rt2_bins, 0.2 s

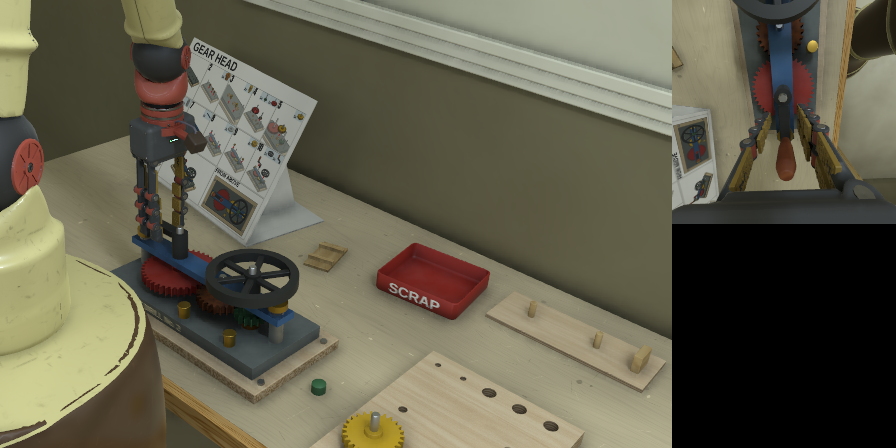R 477 171 142, 0 0 -100, -99 13 0, 42. Base. Camera -412 -665 823, 76 44 -48, 54 -84 8

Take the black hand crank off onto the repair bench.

0 128 128 128 128 128 128 237 128 128 128
